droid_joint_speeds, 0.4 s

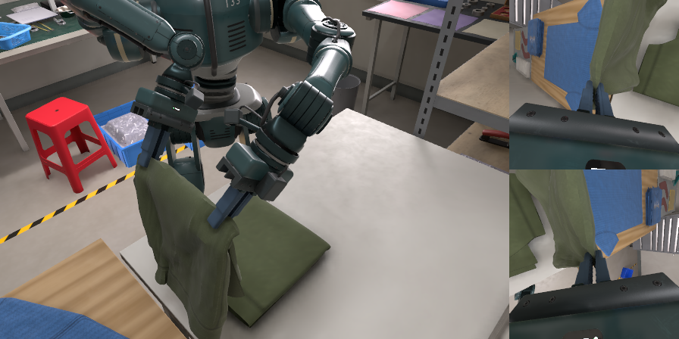R joints 133 16 -130 110 -91 81 47, 485 -162 1101, 45 -48 -75, 41 -63 66, 7. L joints 91 2 -81 33 -65 67 -127, 660 -52 1100, 15 -66 -73, -40 64 -66, 7. Torso joints 439. Base. Camera 1069 -60 1525, -76 12 -63, 19 98 -4

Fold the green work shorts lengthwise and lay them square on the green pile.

[-0.17, 0.09, 0.03, 0.00, -0.23, 0.11, 0.01, 0.94, -0.06, -0.16, 0.05, -0.27, 0.03, -0.06, -0.19, 0.94, 0.000, 0.000, 0.000, 0.000]
